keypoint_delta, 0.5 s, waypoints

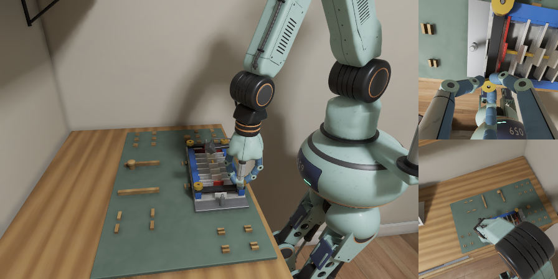R 93 430 583, -2 100 3, 24 -2 97, 16, tips 0 -15 145, 16 2 145, -11 14 146. Base. Camera 1353, 1 47 88, 100 -2 0

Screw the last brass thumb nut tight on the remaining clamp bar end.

R500500500501500504499500496t501520489i465505481m517467478 B500500500
